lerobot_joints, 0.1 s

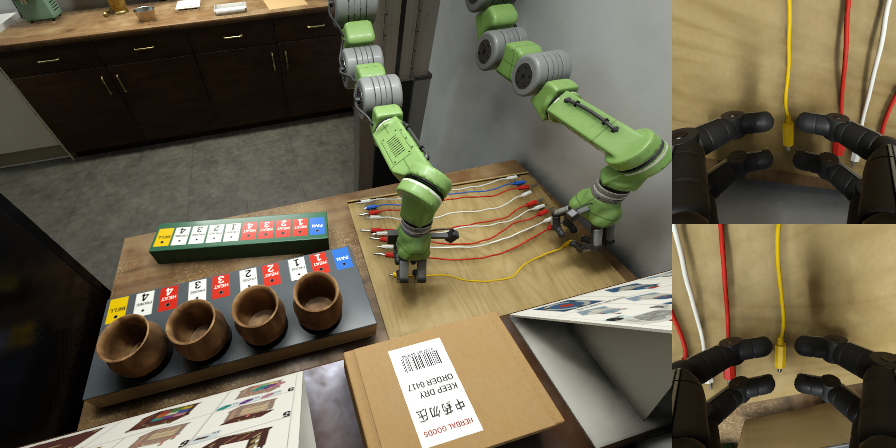R joints 1 41 36 16 37 -114 48, 677 -206 904, 1 0 -100, 98 -20 1, 16, tips 18 -16 130, 18 16 130, -18 16 130, -18 -16 130. L joints 2 44 36 13 36 -112 46, 681 215 905, 1 0 -100, -98 -18 -1, 17, tips 18 17 131, 18 -16 130, -18 -16 130, -18 16 130. Torso joints 713. Base. Camera 1063 -422 1544, -66 10 -75, 19 98 -4
{"right_j1.pos": 0.8, "right_j2.pos": 41.4, "right_j3.pos": 36.3, "right_j4.pos": 16.3, "right_j5.pos": 37.5, "right_j6.pos": -114.1, "right_j7.pos": 48.3, "right_grip.pos": 13, "right_thumb_x.pos": 18.4, "right_thumb_y.pos": -16.2, "right_thumb_z.pos": 130.5, "right_index_x.pos": 18.4, "right_index_y.pos": 16.2, "right_index_z.pos": 130.5, "right_middle_x.pos": -18.4, "right_middle_y.pos": 16.3, "right_middle_z.pos": 130.5, "right_ring_x.pos": -18.4, "right_ring_y.pos": -15.9, "right_ring_z.pos": 130.4, "left_j1.pos": 1.6, "left_j2.pos": 43.7, "left_j3.pos": 35.5, "left_j4.pos": 13.2, "left_j5.pos": 36.4, "left_j6.pos": -111.9, "left_j7.pos": 45.6, "left_grip.pos": 13, "left_thumb_x.pos": 18.4, "left_thumb_y.pos": 16.7, "left_thumb_z.pos": 130.9, "left_index_x.pos": 18.4, "left_index_y.pos": -15.9, "left_index_z.pos": 130.5, "left_middle_x.pos": -18.4, "left_middle_y.pos": -16.5, "left_middle_z.pos": 130.5, "left_ring_x.pos": -18.4, "left_ring_y.pos": 15.8, "left_ring_z.pos": 130.4, "t1.pos": 713.3, "forward.pos": 0.0, "left.pos": 0.0, "turn_left.pos": 0.0}

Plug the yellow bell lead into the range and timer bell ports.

{"right_j1.pos": -0.5, "right_j2.pos": 43.7, "right_j3.pos": 31.6, "right_j4.pos": 15.3, "right_j5.pos": 35.2, "right_j6.pos": -109.9, "right_j7.pos": 51.4, "right_grip.pos": 13, "right_thumb_x.pos": 18.4, "right_thumb_y.pos": -16.4, "right_thumb_z.pos": 130.1, "right_index_x.pos": 18.4, "right_index_y.pos": 15.8, "right_index_z.pos": 130.5, "right_middle_x.pos": -18.4, "right_middle_y.pos": 16.7, "right_middle_z.pos": 130.5, "right_ring_x.pos": -18.4, "right_ring_y.pos": -15.7, "right_ring_z.pos": 130.5, "left_j1.pos": 0.7, "left_j2.pos": 45.5, "left_j3.pos": 31.1, "left_j4.pos": 12.7, "left_j5.pos": 34.4, "left_j6.pos": -108.1, "left_j7.pos": 48.0, "left_grip.pos": 14, "left_thumb_x.pos": 18.4, "left_thumb_y.pos": 16.7, "left_thumb_z.pos": 130.9, "left_index_x.pos": 18.4, "left_index_y.pos": -17.0, "left_index_z.pos": 130.6, "left_middle_x.pos": -18.4, "left_middle_y.pos": -16.7, "left_middle_z.pos": 130.6, "left_ring_x.pos": -18.4, "left_ring_y.pos": 16.1, "left_ring_z.pos": 130.9, "t1.pos": 713.3, "forward.pos": 0.0, "left.pos": -0.1, "turn_left.pos": 0.0}
